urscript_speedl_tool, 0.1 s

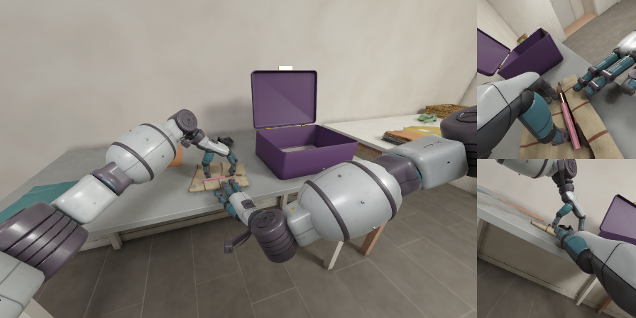R -20 463 441, -24 88 41, -23 -46 86, 35, tips 73 128 92, 38 178 119, 6 190 125. L -78 391 616, 3 100 2, -95 3 -30, 79, tips 21 -9 153, 30 -108 155, 6 -108 155. Base. Head -16 28. Camera 1212, 0 47 88, 100 0 0

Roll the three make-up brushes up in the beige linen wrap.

speedl(in_tool([-0.003, 0.013, 0.008, 0.00, 0.00, 0.00]), a=5) # right
rq_move(181) # right
set_thumb([0.000, 0.000, 0.000]) # right
set_index([0.000, 0.000, 0.000]) # right
set_middle([-0.010, 0.002, 0.005]) # right
speedl(in_tool([0.000, 0.000, 0.000, 0.00, 0.00, 0.00]), a=5) # left
rq_move(86) # left
set_thumb([0.000, 0.000, 0.000]) # left
set_index([0.000, 0.000, 0.000]) # left
set_middle([0.000, 0.000, 0.000]) # left
set_base([0.000, 0.000, 0.00])
set_head([0.00, 0.00])
